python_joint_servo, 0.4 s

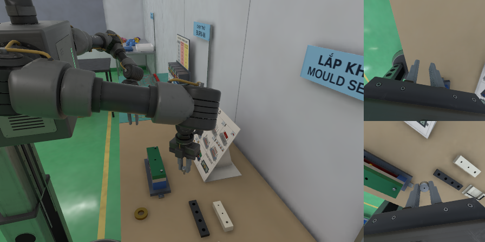R joints 79 9 -107 90 -71 -11 -52, 476 -71 154, 0 0 -100, 68 -73 0, 23. L joints 80 64 -122 124 -57 -25 32, 318 399 142, 0 0 -100, 93 -36 0, 26. Torso joints 913. Base. Camera 274 -735 728, 25 85 -46, 96 -28 0
right.servo_j([1.377, 0.156, -1.863, 1.576, -1.244, -0.197, -0.909])
right.gripper.move(0.023)
left.servo_j([1.399, 1.123, -2.133, 2.169, -0.988, -0.444, 0.564])
left.gripper.move(0.026)
torso.move(0.913)
base.move(0.000, 0.000, 0.000)

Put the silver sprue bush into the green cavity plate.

right.servo_j([1.377, -0.108, -1.911, 1.554, -1.244, -0.189, -0.662])
right.gripper.move(0.011)
left.servo_j([1.400, 1.122, -2.133, 2.171, -0.990, -0.445, 0.567])
